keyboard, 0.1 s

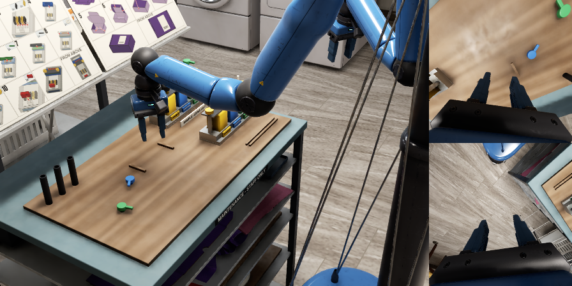R 387 736 1670, -6 99 15, -92 0 -40, 53. L -198 812 1330, 0 100 1, -96 0 -28, 42. Base. Camera 941, -2 54 84, 100 3 0

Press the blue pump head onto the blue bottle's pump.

L> a17 f15 s17 e4
